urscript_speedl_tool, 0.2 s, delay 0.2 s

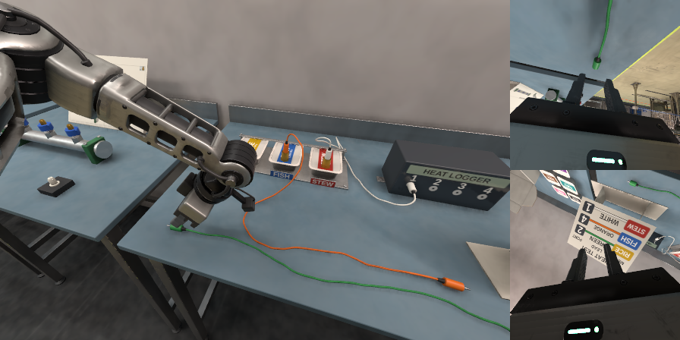R 505 81 -154, 62 42 66, -71 66 25, 32. L -160 357 301, -62 77 15, -24 0 -97, 36. Base. Head 17 38. Camera 423, 0 61 79, 100 0 0

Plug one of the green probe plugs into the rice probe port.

speedl(in_tool([0.000, 0.000, 0.000, 0.00, 0.00, 0.00]), a=5) # right
rq_move(182) # right
speedl(in_tool([0.023, 0.001, 0.088, 0.00, 0.00, 0.00]), a=5) # left
rq_move(189) # left
set_base([0.000, 0.000, 0.00])
set_head([0.00, 0.00])
